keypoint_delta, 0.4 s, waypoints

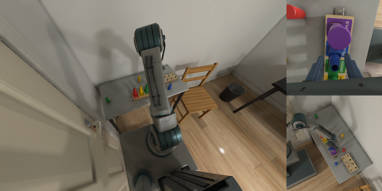R 86 669 591, 1 100 -2, 53 -2 -85, 42. Base. Head -19 55. Camera 775, 0 82 57, 100 0 0

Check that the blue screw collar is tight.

R498501499512500482490501517 B500500500 E502500
